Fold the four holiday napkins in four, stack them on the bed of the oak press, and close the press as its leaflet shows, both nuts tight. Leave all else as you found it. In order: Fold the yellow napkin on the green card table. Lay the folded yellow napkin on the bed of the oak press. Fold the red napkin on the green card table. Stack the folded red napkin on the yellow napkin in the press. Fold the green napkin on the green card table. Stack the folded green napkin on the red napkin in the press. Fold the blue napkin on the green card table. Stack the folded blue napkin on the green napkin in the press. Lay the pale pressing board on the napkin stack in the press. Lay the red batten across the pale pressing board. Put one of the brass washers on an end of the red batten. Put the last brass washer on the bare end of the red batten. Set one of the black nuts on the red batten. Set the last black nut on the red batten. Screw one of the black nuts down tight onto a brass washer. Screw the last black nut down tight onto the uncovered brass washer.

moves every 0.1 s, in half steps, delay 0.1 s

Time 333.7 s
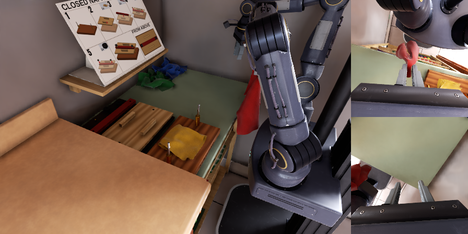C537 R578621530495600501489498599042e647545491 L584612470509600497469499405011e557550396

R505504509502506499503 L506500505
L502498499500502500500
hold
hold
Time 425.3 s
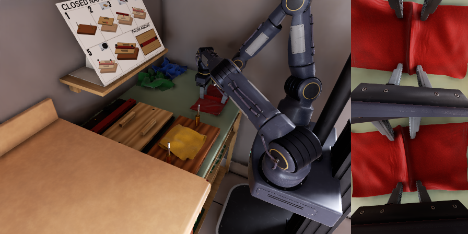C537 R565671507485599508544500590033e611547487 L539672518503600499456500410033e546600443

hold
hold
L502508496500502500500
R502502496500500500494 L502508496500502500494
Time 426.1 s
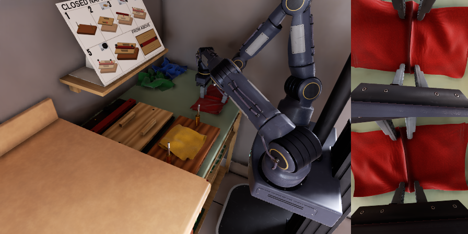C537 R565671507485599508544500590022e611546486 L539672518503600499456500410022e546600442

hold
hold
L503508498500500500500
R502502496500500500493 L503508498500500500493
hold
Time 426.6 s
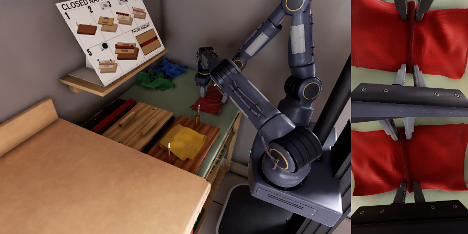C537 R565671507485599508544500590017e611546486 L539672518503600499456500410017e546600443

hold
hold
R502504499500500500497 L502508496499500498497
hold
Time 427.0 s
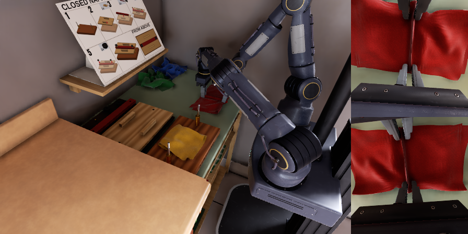C537 R565671507485598508544500590006e611546486 L539672518503600499456500410006e546600443

hold
hold
L502508496500500500495
hold
hold
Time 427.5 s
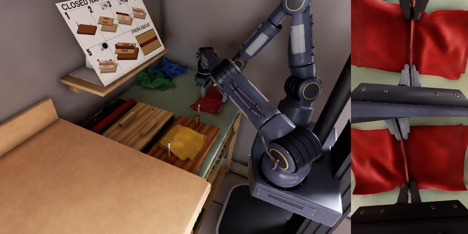C537 R565671507485598508544500590005e611546486 L539672518503600499456500410002e546600442

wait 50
R502502499 L502506499
hold
hold
L503498498
L503492498
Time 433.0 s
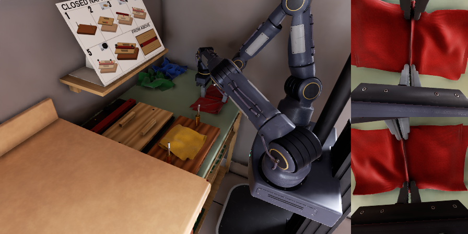C537 R565671507485598508544500590005e611546486 L539672518503600499456500410002e546600443

L508490494
L514494492
L515496491
L514500492
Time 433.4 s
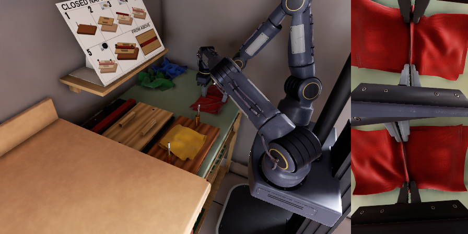C537 R565671507485598508544500590005e611546486 L540670518503600499456500410002e546598442

L509504493
R503502498500500500495 L505510496500500500510
hold
hold
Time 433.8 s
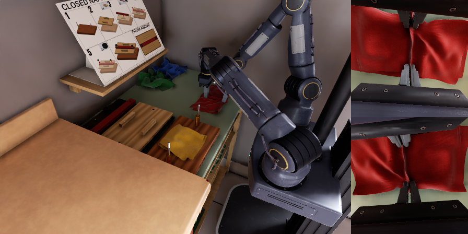C537 R565671507485598508544500590005e611546486 L542671517503600498456500410002e546597441

hold
hold
hold
hold
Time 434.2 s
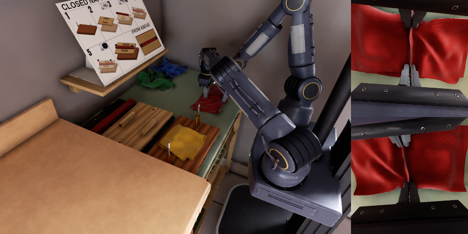C537 R565671507484598508544500590002e611546486 L542671517503600498456500410002e546597441

hold
L500502497500500500507
Le493510501
L500502497500500500507
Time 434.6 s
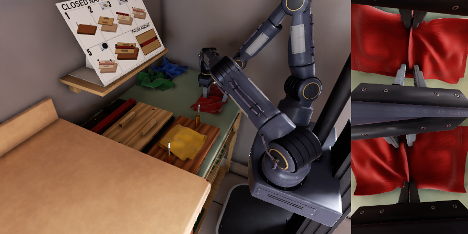C537 R565671507484598508544500590002e611546486 L542672517503600499456500410019e546597441

hold
L500502497500500500508
hold
L500502497499500498507
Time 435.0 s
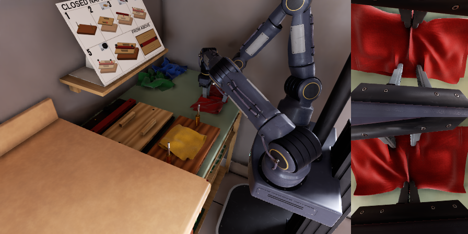C537 R565671507484598508544500590002e611546486 L542671517503600499456500410033e545598441

hold
L500502497500500500507
hold
L500502497500500500508
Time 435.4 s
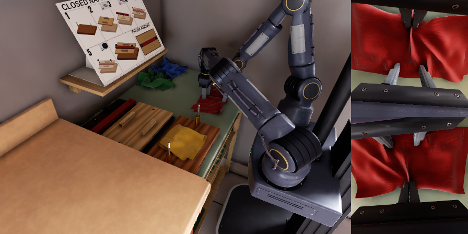C537 R565671507484598508544500590002e611546486 L542671517504600498456500410046e545598441

hold
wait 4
L500500497
L499490498
L494482499500502500497
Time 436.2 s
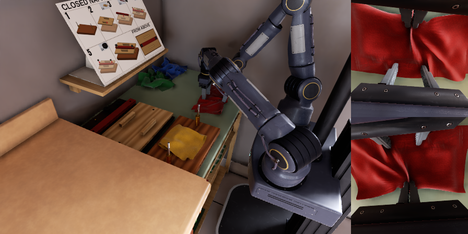C537 R565671507484598508544500590002e611546486 L542671517504600498456500410054e545598441

L490482503
L488490504500500500495
L486494505
L488494504
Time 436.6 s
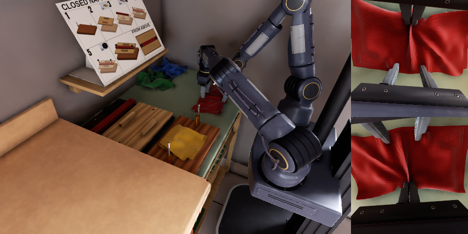C537 R565671507484598508544500590002e611546486 L540669518504600498456500410049e546598442

L491494502
hold
hold
hold
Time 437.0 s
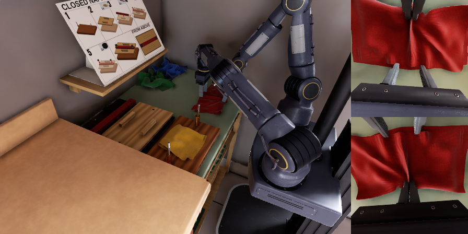C537 R565671507484598508544500590002e611546486 L538668519504600498456500410049e546600443

L504506495499492498500
L504512492499486498500
L501514492499488498500
L501510494
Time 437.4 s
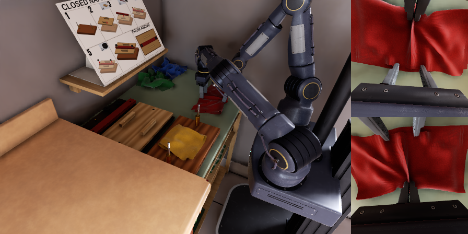C537 R565671507484598508544500590002e611546486 L539670518505600497461500408049e546600442

L500510497
L502510499
hold
hold
L500506497500500500493
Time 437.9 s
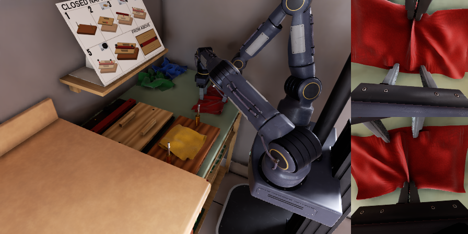C537 R565671507484598508544500590002e611546486 L538672518505600497463500407050e546601442

hold
hold
L500504497500500500504
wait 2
L502504499500502500494
hold
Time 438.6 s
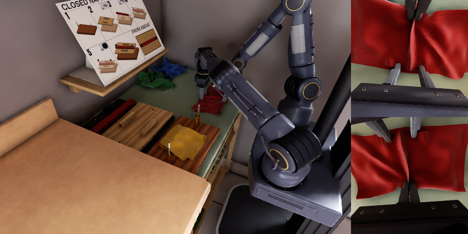C537 R565671507484598508544500590002e611546486 L538672518505600498463500407043e545601442

hold
hold
L500504497500500500493
hold
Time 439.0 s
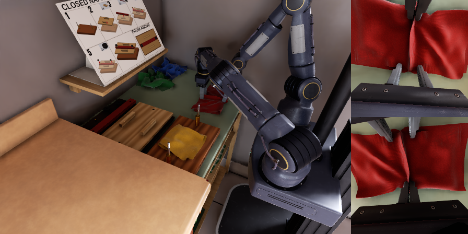C537 R565671507484598508544500590002e611546486 L538672518505600497462500407031e546601442

hold
hold
L500504497500500500494
hold
L502506499500500500493
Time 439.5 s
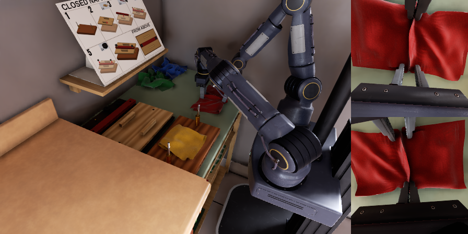C537 R565671507484598508544500590002e611546486 L538672518505600497462499407025e546601442

hold
hold
L502506496500500500493
hold
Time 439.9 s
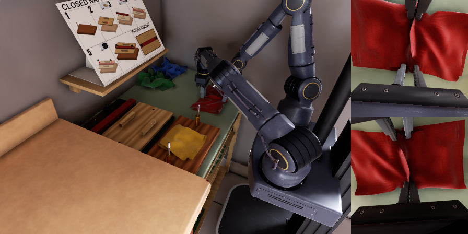C537 R565671507484598508544500590002e611546486 L538672518505600497462499407012e546601442

hold
hold
L502506499499500498496
hold
hold
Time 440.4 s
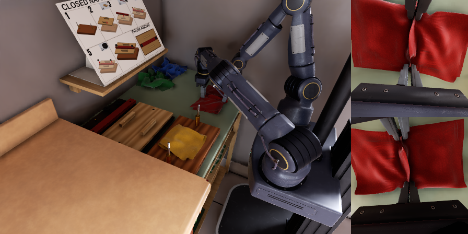C537 R565671507484598508544500590002e611546486 L538672518505600497463499407006e546601442

hold
L502506496501502502495
hold
L500506497500500500500
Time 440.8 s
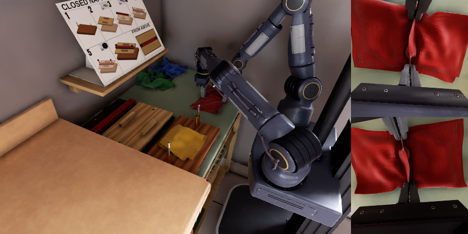C537 R565671507484598508544500590002e611546486 L538672518505600497462499407002e546601442

hold
hold
hold
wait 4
R503488498500496500500 L502490496
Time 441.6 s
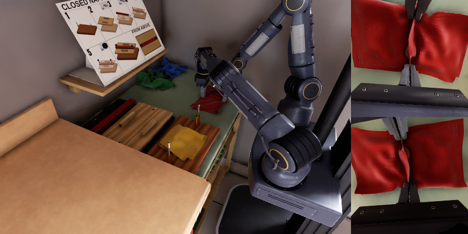C537 R565671507484598508544500590002e611546486 L538672518505600497462499407002e546601442

R502474496500492500500 L502476496500500497500
R501466494500490500500 L504464495
R502462493500490500500 L502460493500498497500
R503452490500492500500 L503450490
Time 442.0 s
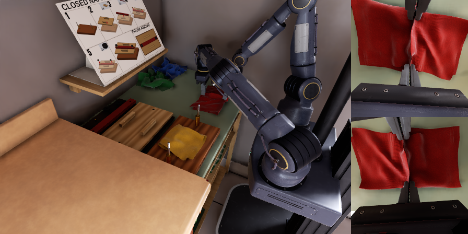C537 R565666507484598507539500592002e616545486 L539667517506600497463500407002e545599442

R504442489501494502500 L502440486500496500500
R503436488501496502500 L504436482500496503500
R505436486501496502500 L504436482502496503500
R505436486501496502500 L502436483502496503500
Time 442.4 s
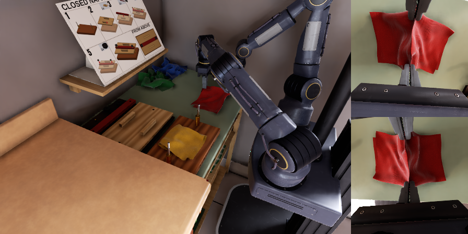C537 R565654505483598506535500594002e630543486 L539655515506600498465500406002e546592439

R505438486502496503500 L504436482501494502500
R511440481501490502500 L511438471501490502500
R520440477501482502500 L517438459501484502500
R525438473503478500500 L519438453501480502500
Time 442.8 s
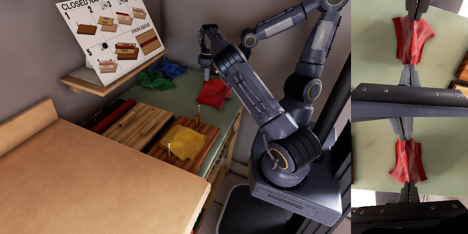C537 R567641502481598506529500596002e645545490 L540641510504600500471501404002e546583434

R523440474503480500500 L519442455500480500500
R523442474501480502500 L519442455500480500500
R522446476501480502500 L517444457501480502500
R515464483 L512462470501486502500
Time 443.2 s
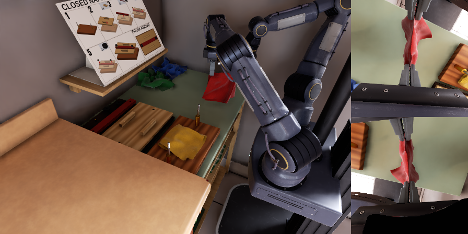C537 R572629497478598505515499599002e659550496 L544629501503600501485501401002e546572423

hold
hold
R500500497500498500500
hold
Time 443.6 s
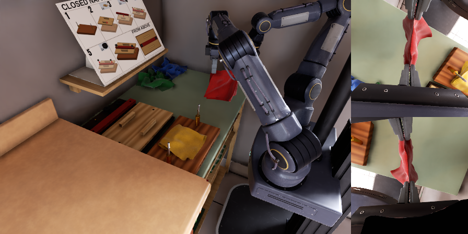C537 R573626496479598504511498599002e662552497 L545626499503600501490501401002e546568420

R502498496500500500500
hold
hold
hold
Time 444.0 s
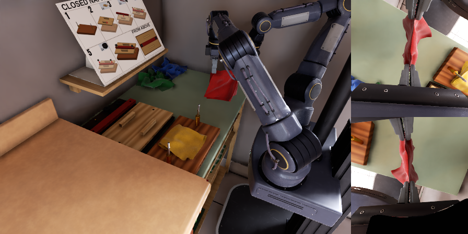C537 R573626496478598504511498599002e662552497 L545626499503600501489502401002e546568420

hold
hold
hold
hold
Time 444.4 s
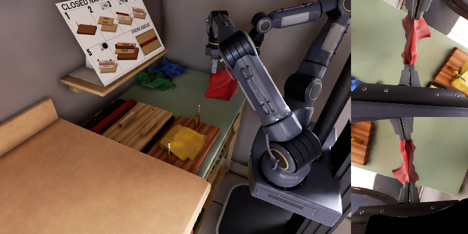C537 R573626496478598504511498599002e662552497 L545626499503600501489502401002e546568420

hold
hold
hold
hold
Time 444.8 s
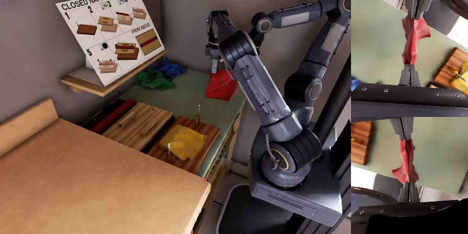C537 R573626496478598504511498599002e662552497 L545626499503600501489502401002e546568420

R496498478500486497500 L499496463500486497500
R490496457500472497500 L496496430500472497500
R488494446500466497500 L493494412500466497500
R490496447500466497500 L495494415499466496500e488466423
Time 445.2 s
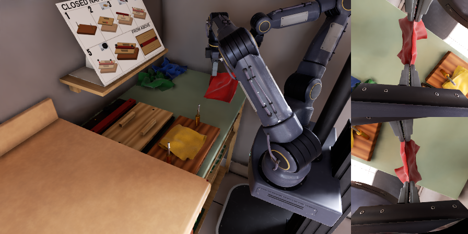C537 R572625490480598502498498600002e660551497 L544626490504600502502502400002e545564412

R492496451499466496500 L495494418499466496500
R491496449498464497500 L494496416499466496500
R491496449498466497500 L495496415498466497500
R490496447500466497500 L496496417498466497500
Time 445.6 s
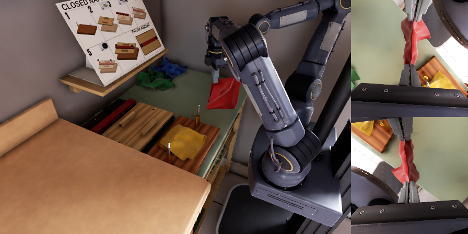C537 R570625480482598496473499596002e656549496 L543625473506600503527501404002e544557395

R489498440499466496500 L501498410498466497500
R492500431496466495500 L507500401496466495500
R492502425494466495500 L512500397495466494500
R492502425495466496500 L513500399495466494500
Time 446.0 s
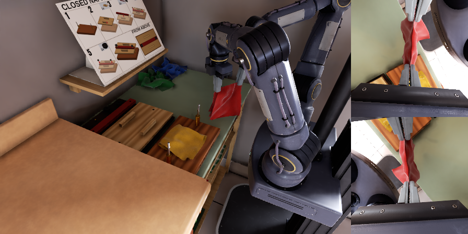C537 R567625467488599491451502587002e649546492 L543625453508600503550498413002e549550378

R491502426495466496500 L511502400495466494500
R491502426495466494500 L511502400495466494500
R492502425495466494500e457488457 L513502399494466495500
R492502428495468496500e461490457 L513502402494468495500
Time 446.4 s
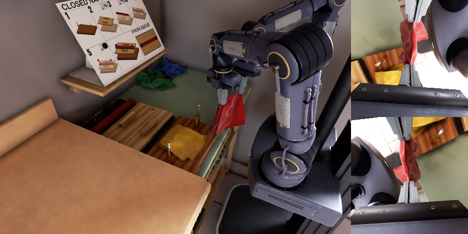C537 R565626452495599485431507572002e640543486 L546626432512599503570493429002e561546361

R492508428494472495500 L511508406494472495500
R492516428492478493500 L508514415494480492500
R492520428492482493500 L505518418494482492500
R492518431494482495500 L506518420492482493500
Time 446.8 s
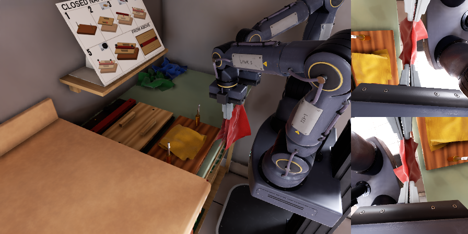C537 R563628436503598480419513557002e630541476 L547628413517599501581487443002e575545349

R491518429494482495500 L508518418492482493500
R491522429494484495500 L504522421492484493500
R489532440495490496500 L497532434495490496500
R487544454 L489544450
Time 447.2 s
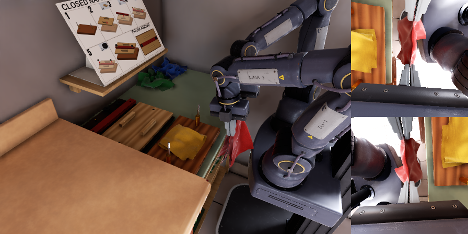C537 R561633421509597477413519546002e620542467 L548633396521598499587481455002e585546345

R485552461 L485550458
R483550465500500500500 L483548465
R475528487499500498500 L472530486
R463508511 L460510511499500498500
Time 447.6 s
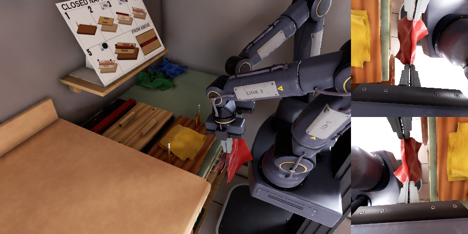C537 R557643413510597477413520545002e610544459 L544643388522598499587480455002e584546346

R457498526499500498500e472510496 L456498524498500497500
R454498525498500497500e471512495 L457496526
R456496524e469512499 L458496525499500498500
R457496526499500498500 L456496524499500498500
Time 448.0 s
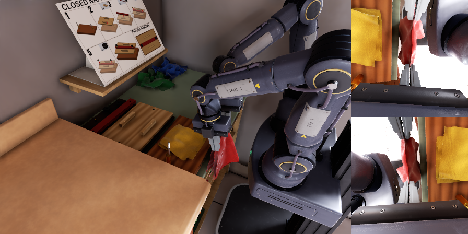C537 R547643417512596475413523545002e604546458 L535643392523597498587478455002e573546349

R457496523500500497500 L456496524498500497500
R457496523499500496500 L457496523
R462494522498500497500 L462494522499500498500
R466492521498500497500 L465492520498500497500
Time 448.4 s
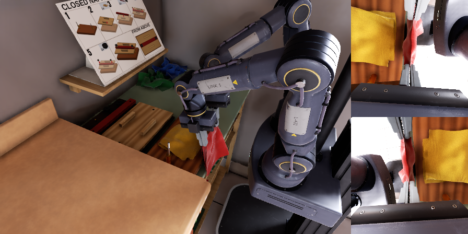C537 R538642422515596474414525545002e596549458 L525643397526597496586476455002e563547354

R469492519498500497500 L469492519
R468490517498500497500 L468490517498498497500
R468490517498500497500 L466490519498498497500
R469492519499500496500 L469492519499500496500
